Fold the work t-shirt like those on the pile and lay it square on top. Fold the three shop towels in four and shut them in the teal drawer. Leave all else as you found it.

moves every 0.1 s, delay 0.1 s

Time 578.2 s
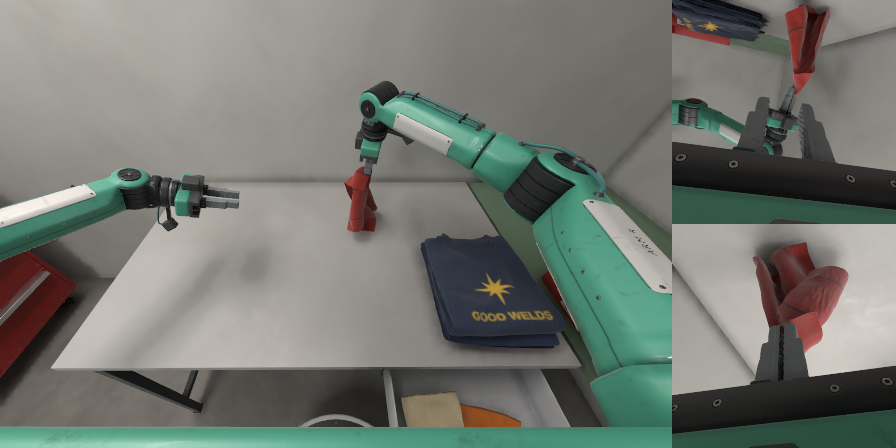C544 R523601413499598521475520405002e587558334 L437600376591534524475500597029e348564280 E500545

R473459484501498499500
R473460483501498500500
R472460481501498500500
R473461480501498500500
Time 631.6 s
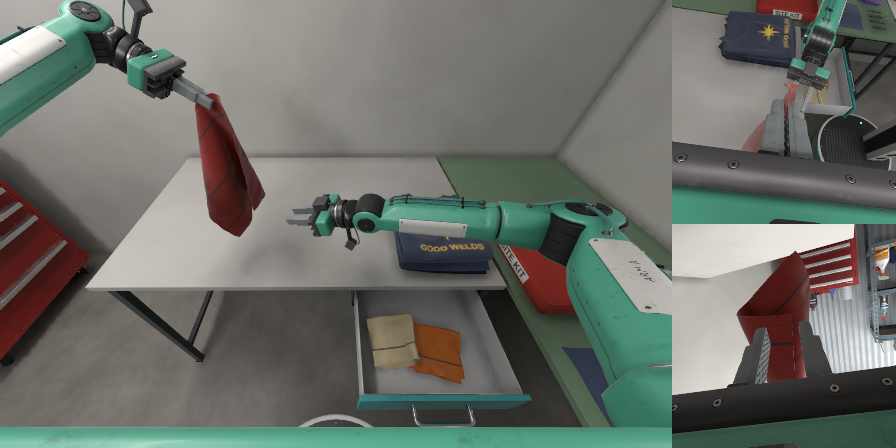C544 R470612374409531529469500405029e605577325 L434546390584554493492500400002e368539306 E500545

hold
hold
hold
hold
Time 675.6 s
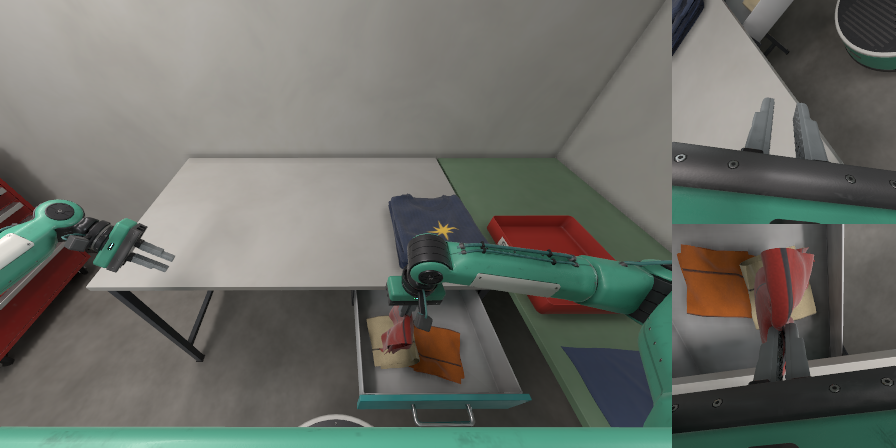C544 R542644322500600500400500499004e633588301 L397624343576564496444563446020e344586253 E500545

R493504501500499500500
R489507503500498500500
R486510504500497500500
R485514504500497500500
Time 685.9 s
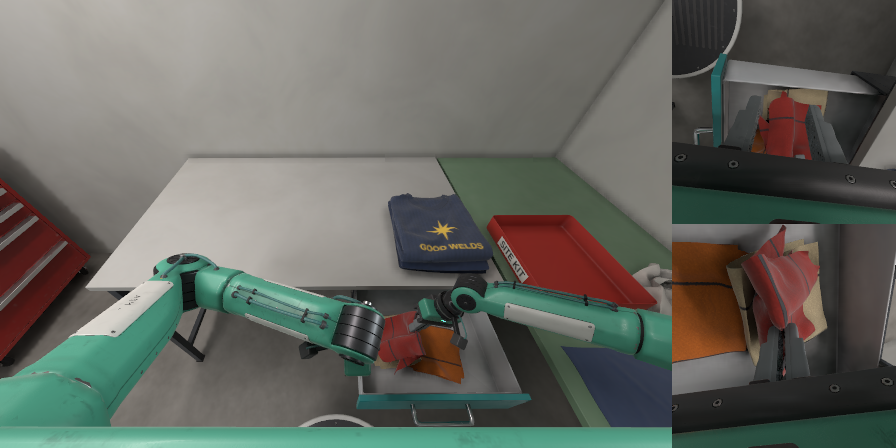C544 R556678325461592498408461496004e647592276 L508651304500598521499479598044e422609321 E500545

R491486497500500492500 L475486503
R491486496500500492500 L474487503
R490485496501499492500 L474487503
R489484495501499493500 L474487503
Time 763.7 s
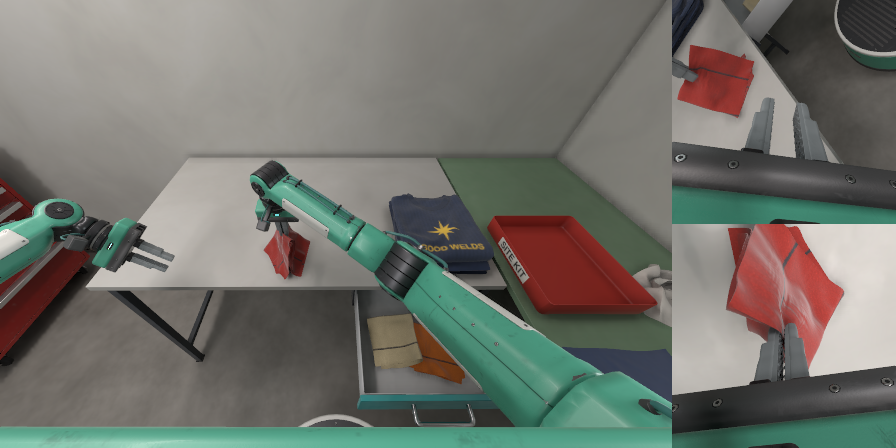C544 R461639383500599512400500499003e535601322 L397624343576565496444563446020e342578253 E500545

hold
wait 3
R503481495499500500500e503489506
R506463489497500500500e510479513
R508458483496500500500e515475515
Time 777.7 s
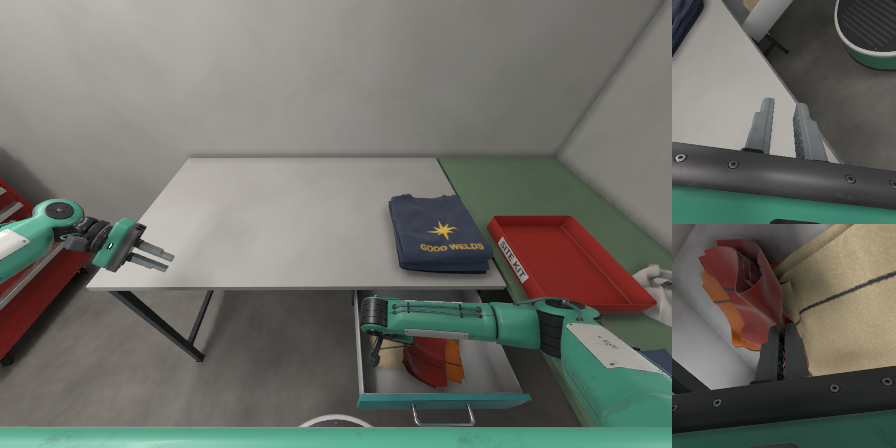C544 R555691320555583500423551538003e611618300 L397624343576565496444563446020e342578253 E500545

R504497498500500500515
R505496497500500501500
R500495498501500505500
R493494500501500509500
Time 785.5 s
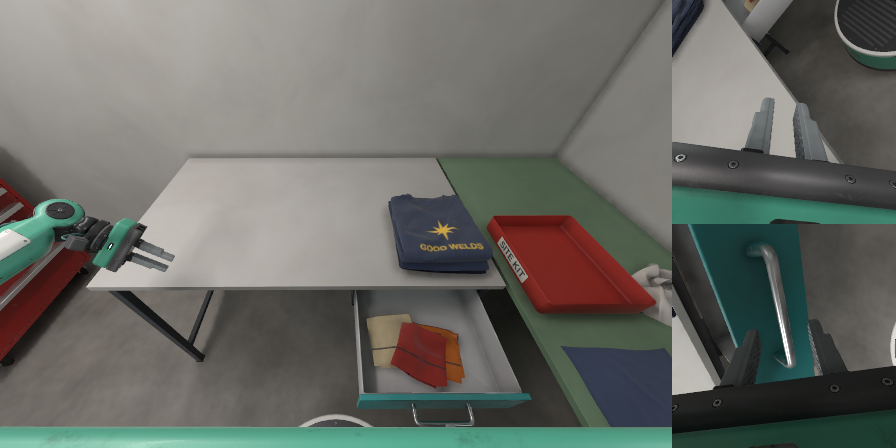C544 R567687267499557582501582443046e645613250 L397624343576565496444563446020e342579254 E500545

R500507513e497502509
R500508515500500500497
R501508514
R501507512500500500490
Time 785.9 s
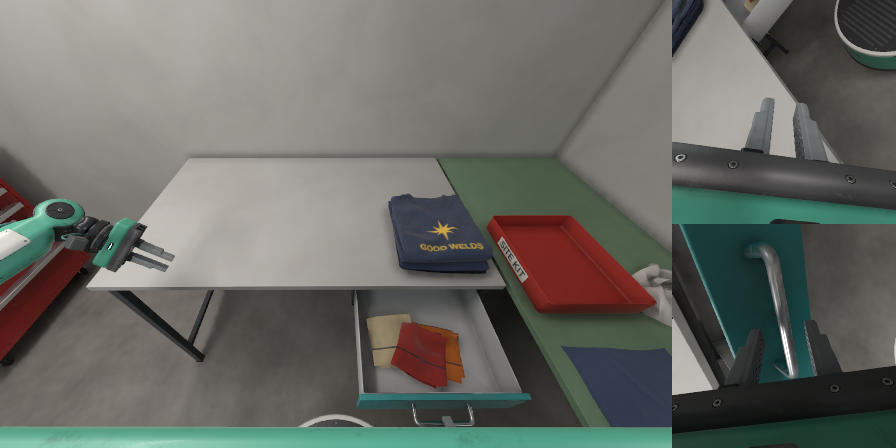C544 R566690272499557582501582443040e644613253 L397624343576565496444563446020e342579254 E500545

R501506508
R500504505
hold
hold
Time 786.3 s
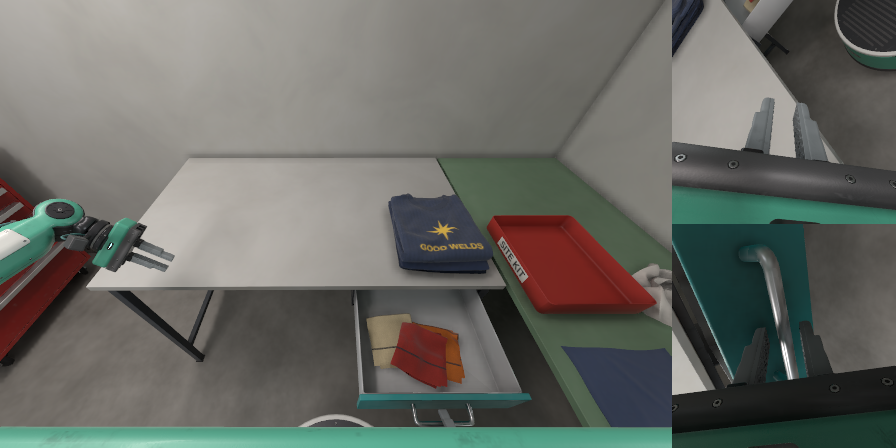C544 R567692277499557582501582443030e643614254 L397624343576565496444563446020e342578254 E500545

R500500499500500500470
hold
hold
hold
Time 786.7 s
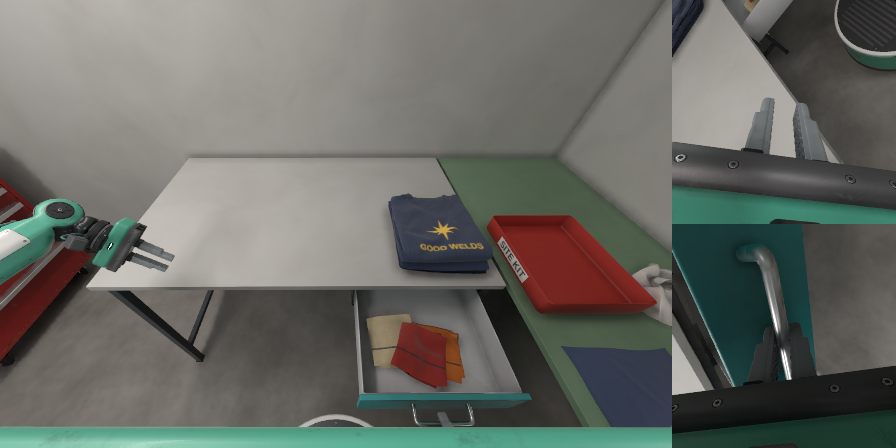C544 R566693277499558582501582442012e643614254 L397624343576565496444563446020e342578254 E500545

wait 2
R501498502
R501498505
R501498509
R501498514
R501498519
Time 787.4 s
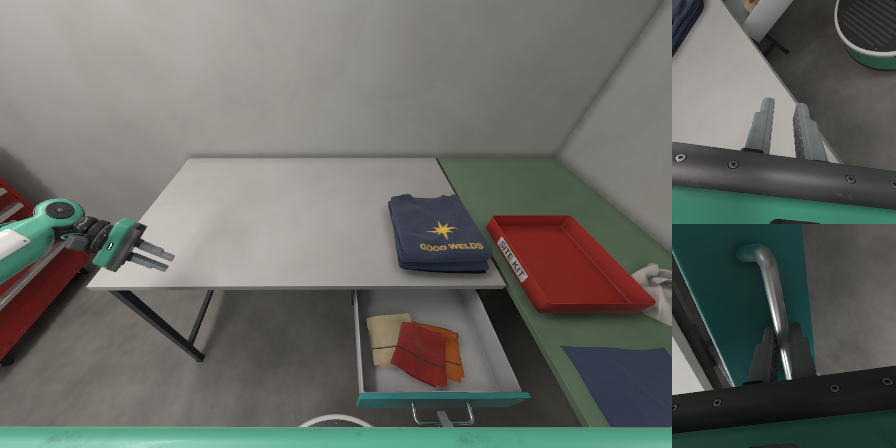C544 R566693278499558581501581442012e643614255 L397623343576565496444563446020e342579255 E500545

R501498521
R501498523
R501498525
R501498526
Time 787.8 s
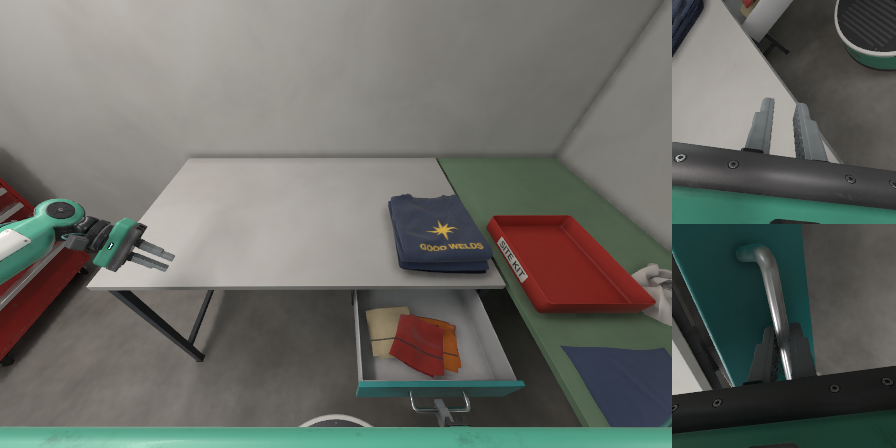C544 R566693284499559581501581441012e644612256 L397624344576565496444563446020e342579255 E500545

R501498527
R501498527
R501498527
R501498528
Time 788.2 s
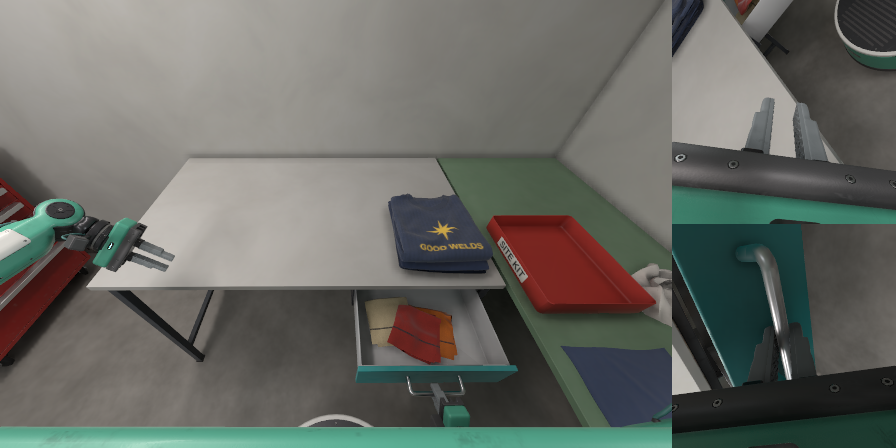C544 R566693293499559581501581441012e644611259 L397624343576565496444563446020e342579254 E500545

R501498529
R501498528
R501498528
R501498528
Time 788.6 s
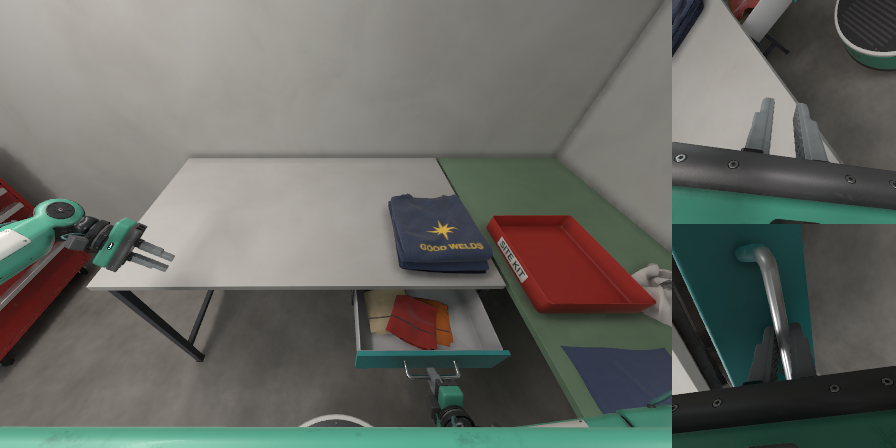C544 R566693303499559581501581441012e644610262 L397624343576565496444563446020e342579254 E500545

R501498528
R501498528
R501498528
R501498528
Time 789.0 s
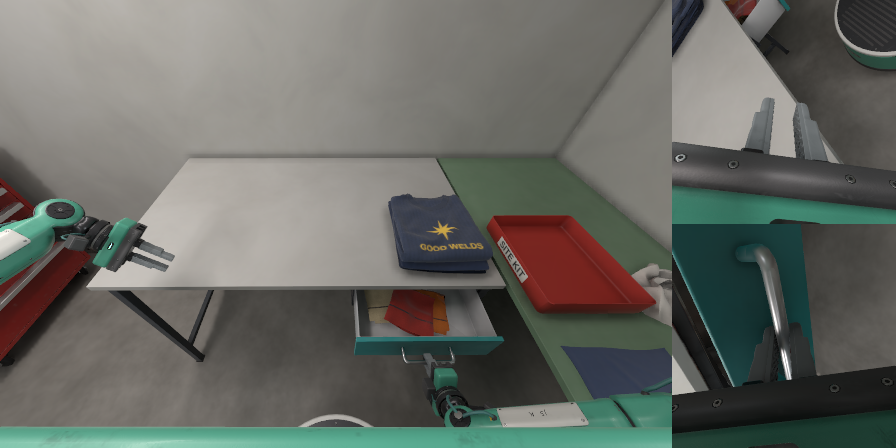C544 R566693312500559581501581441012e644609265 L397624343576565496444563446020e342579254 E500545

R501498528
R501498527
R501498528
R501498528
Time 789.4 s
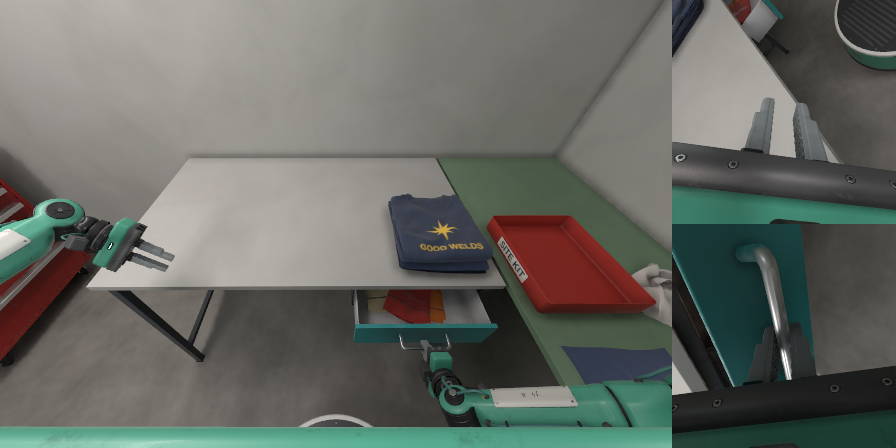C544 R566693321500559581501581441012e643609268 L397624343576565496444563446020e342579254 E500545

R501498528
R501498527
R501497527
R501497526
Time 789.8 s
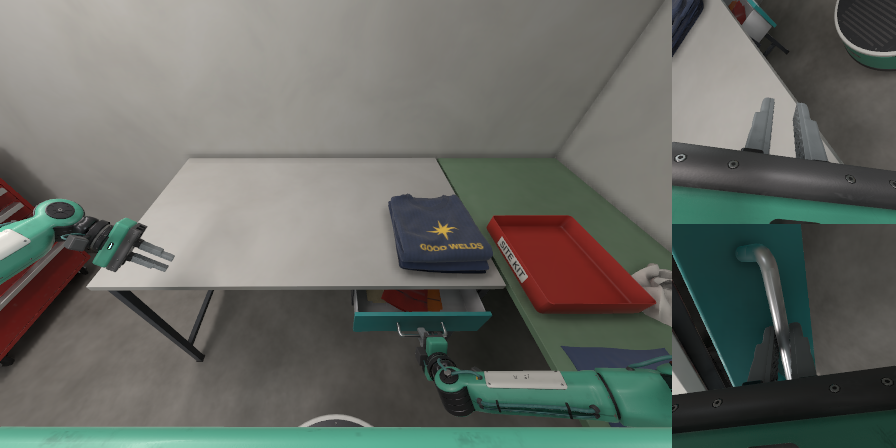C544 R566693330500559581501581441012e642608271 L397624343576565496444563446020e342579254 E500545

R501497525
R501497521
R501497519
R501497518
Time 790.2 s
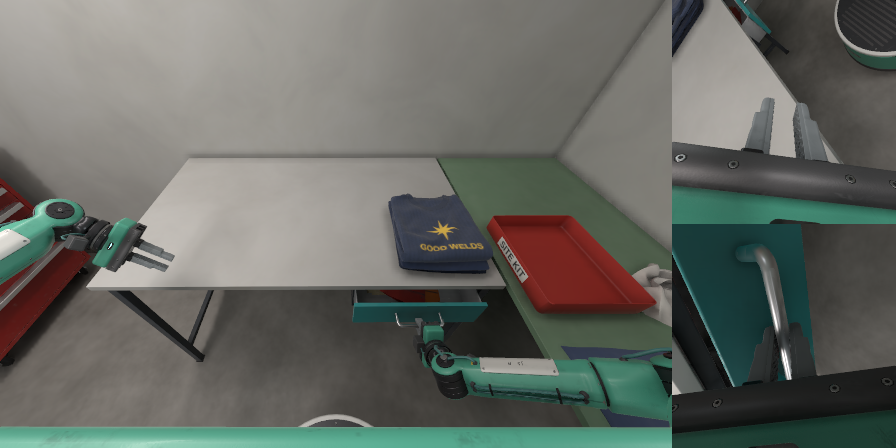C544 R566693337500559581501581441012e641608273 L397624343576565496444563446020e342578254 E500545

R501497516
R501497513
hold
hold
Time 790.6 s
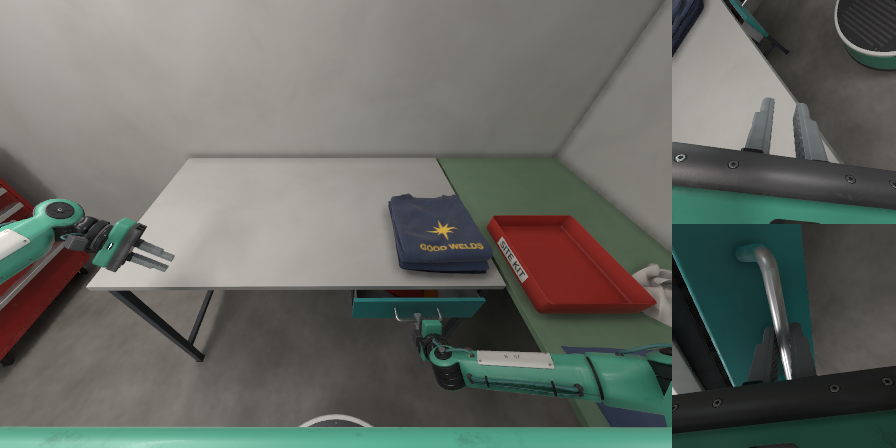C544 R566693341500559581501581441012e640608275 L397624343576565496444563446020e342578254 E500545

hold
R501497507
R501497509
R501497511
R501497512
R501497512
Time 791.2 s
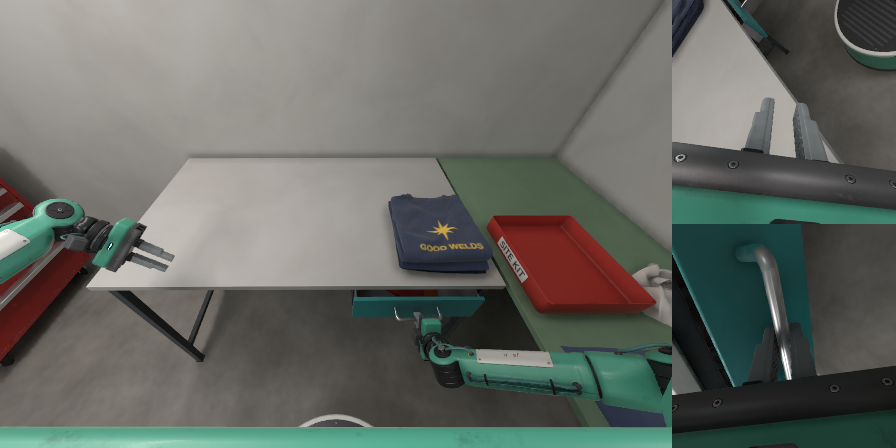C544 R566693342500559581501581441012e640608275 L397624343576565496444563446020e342578254 E500545

R501497512
R502497512
R502497512
R502497512
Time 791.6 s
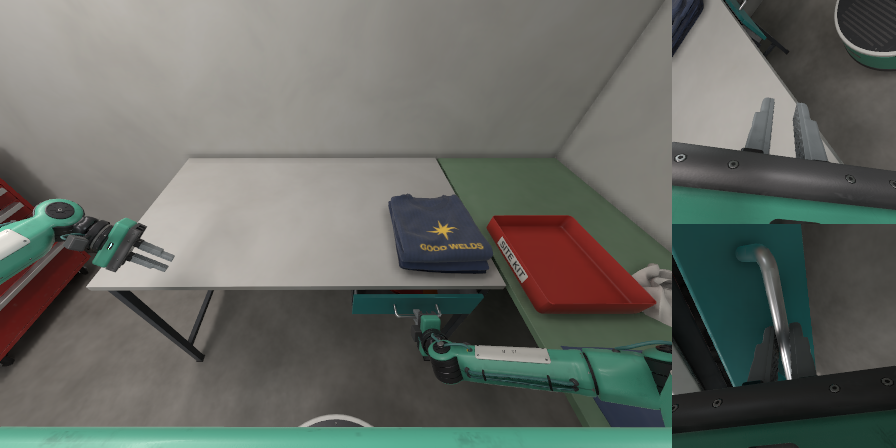C544 R566693344499559581501581441012e639608276 L397624343576565496444563446020e342578254 E500545

R501497512
R501497511
R501497510
R501497509
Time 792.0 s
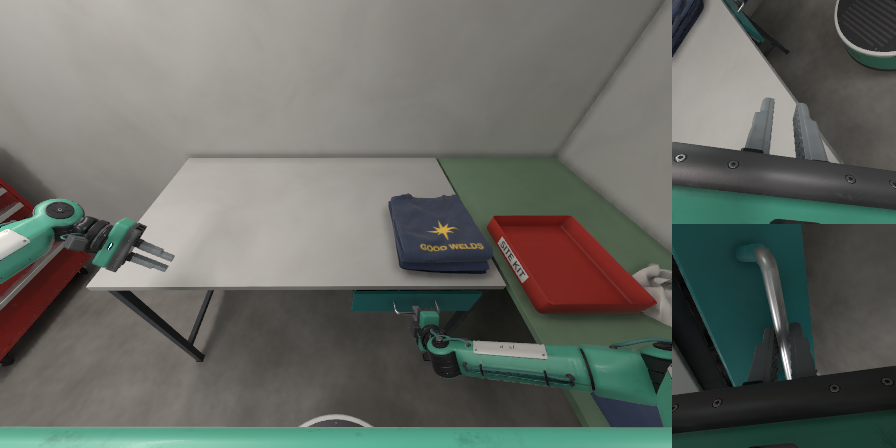C544 R566693347499559581501581441012e639608277 L397624343576565496444563446020e342578254 E500545

R502497509
R502497510
R502497512
R502497514
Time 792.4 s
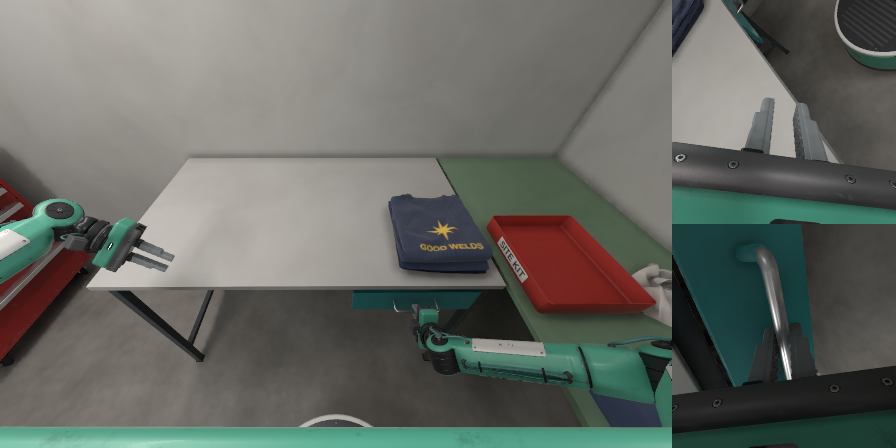C544 R566693348499559581501581441012e638608278 L397624343576565496444563446020e342578254 E500545

R501499500501500500500
hold
hold
hold
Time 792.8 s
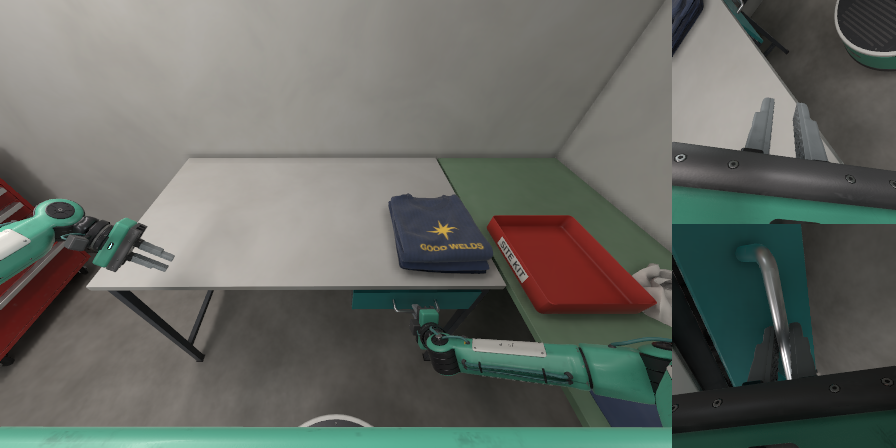C544 R566693348499559581501581441012e639609277 L397624343576565495444563446020e342579254 E500545

hold
hold
R501498501502500500518
hold
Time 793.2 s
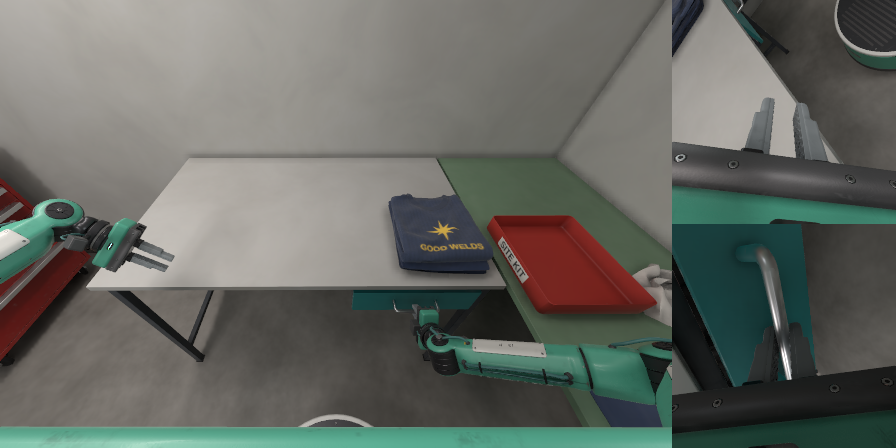C544 R566693348499559581501581441012e639609277 L397624343576565496444563446020e342578254 E500545

R501498500
hold
R501497496500500500512
R501493491
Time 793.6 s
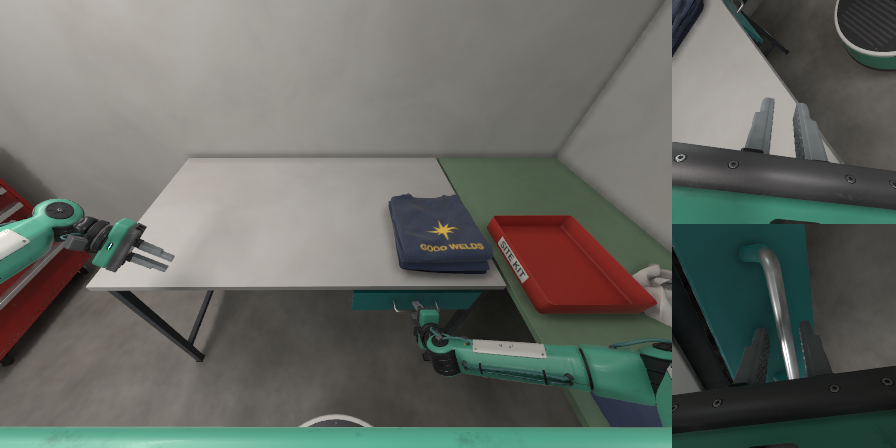C544 R566693348499557582501582443030e639609277 L397624343576565496444563446020e342578253 E500545

R501489484500500500506
R500485479
R501480474
R501474470e512488489
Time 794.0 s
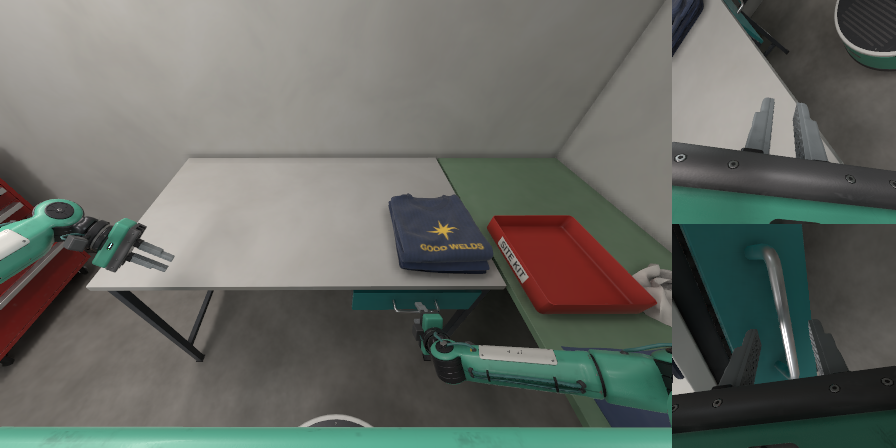C544 R566688342500557582501582443048e641607274 L397624343576565496444563446020e342578253 E500545

R501470467e514485488
R501467468e513485487
R501467471500500500503e512486487
R501470476e510487489
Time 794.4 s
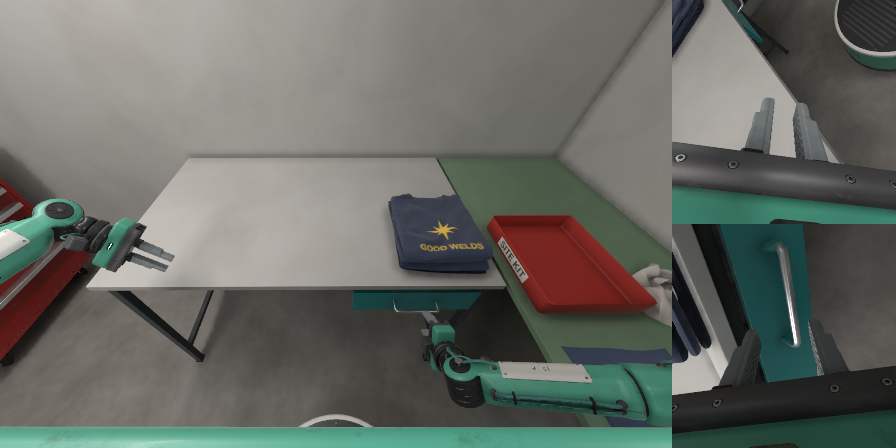C544 R567676329499558582501582442048e647601268 L397624343576565496444563446020e342578254 E500545

R500479484
R500490493
hold
hold
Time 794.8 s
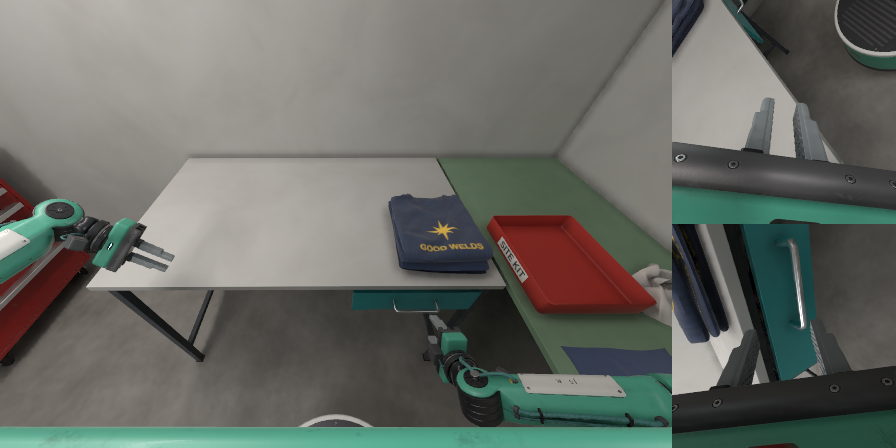C544 R567667322500558582501582442051e650597265 L397624343576565496444563446020e342578254 E500545

hold
hold
hold
hold
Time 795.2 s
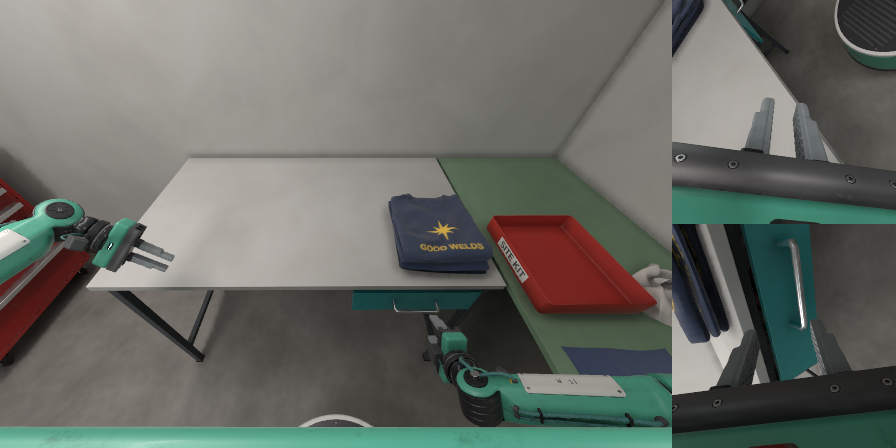C544 R566667322500558582501582442051e650597265 L397624343576565496444563446020e342578254 E500545

hold
hold
hold
hold
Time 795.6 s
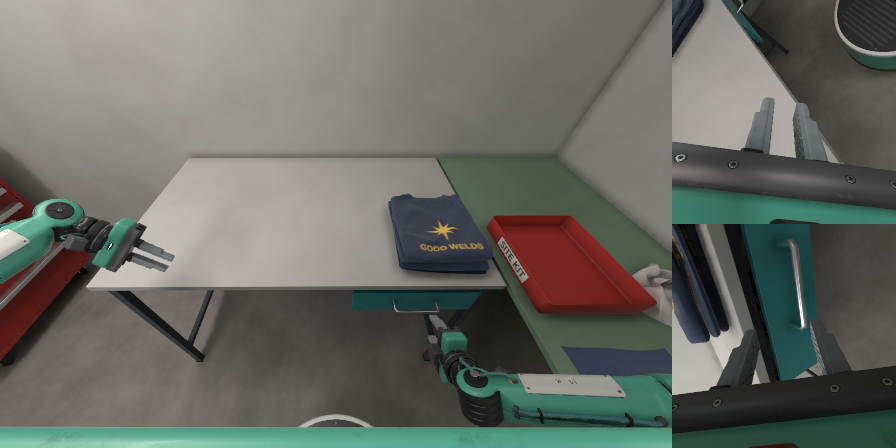C544 R566667322499558582501582442051e650597265 L397624343576565496444563446020e342578254 E500545

done
